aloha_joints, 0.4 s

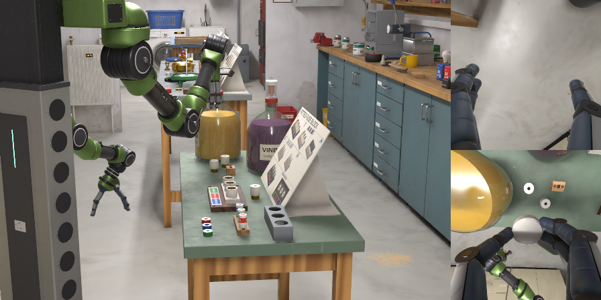R joints -2 44 97 -153 108 -26, 662 -153 992, -1 0 -100, -71 -70 1, 35, tips 0 -25 144, 12 27 147, -12 27 146. L joints 2 26 46 -20 -106 -31, 531 275 527, 0 0 -100, -88 48 0, 126, tips 0 75 145, 12 -74 147, -12 -74 147. Torso joints 474. Base. Camera -1448 -1492 1415, 83 50 -24, 52 -86 -1
[0.039, 0.453, 0.796, -0.353, -1.853, -0.533, 1.00, 0.000, 0.075, 0.145, 0.012, -0.074, 0.147, -0.012, -0.074, 0.147, -0.036, 0.772, 1.698, -2.669, 1.892, -0.457, 0.28, 0.000, -0.025, 0.144, 0.012, 0.027, 0.147, -0.012, 0.027, 0.146, 0.474, 0.000, 0.000, 0.000]

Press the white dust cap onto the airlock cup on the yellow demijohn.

[0.039, 0.452, 0.798, -0.353, -1.853, -0.534, 1.00, 0.000, 0.075, 0.145, 0.012, -0.074, 0.147, -0.012, -0.074, 0.147, -0.122, 1.038, 1.446, -2.706, 1.895, -0.423, 0.16, 0.000, 0.006, 0.130, 0.012, -0.001, 0.137, -0.012, 0.000, 0.137, 0.474, 0.000, 0.000, 0.000]
